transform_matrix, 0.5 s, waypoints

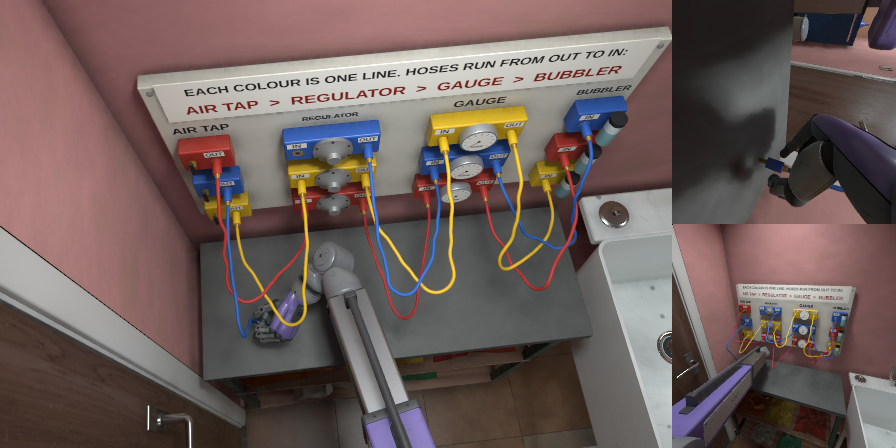R 659 218 35, 26 80 -54, -96 23 -13, 11, tips 15 26 122, 15 69 123, 6 36 87, -8 32 79, -18 32 70. Base. Camera 327 128 1277, 38 -9 -92, -24 -97 0
matrix: -0.015 -0.964 0.264 0.659 -0.555 0.228 0.800 0.218 -0.832 -0.135 -0.539 0.035; gripper: 0.011; thumb: 0.015 0.026 0.122; index: 0.015 0.069 0.123; middle: 0.006 0.036 0.087; ring: -0.008 0.032 0.079; little: -0.018 0.032 0.070
base: 0.000 0.000 0.000

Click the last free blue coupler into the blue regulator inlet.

gripper: 0.001; thumb: 0.015 0.033 0.122; index: 0.016 0.062 0.122; middle: 0.006 0.037 0.086; ring: -0.008 0.032 0.077; little: -0.018 0.032 0.071
